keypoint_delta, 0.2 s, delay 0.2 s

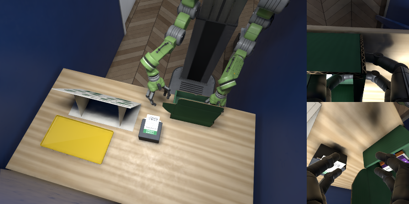R 54 971 486, 23 90 -36, 86 -2 50, 70, tips 18 -43 145, 18 43 145, -18 43 145, -18 -43 145. L 389 1084 464, -6 97 -23, 97 0 -24, 4, tips 19 11 130, 18 -9 130, -18 -9 130, -18 11 130. Base. Camera 1101, 2 90 43, 100 -2 0

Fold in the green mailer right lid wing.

R477507487546468460528470472t500500500i500500500m500500500r500500500 L531501488495500500504500498t499483487i500527478m500528477r500472477 B500500500
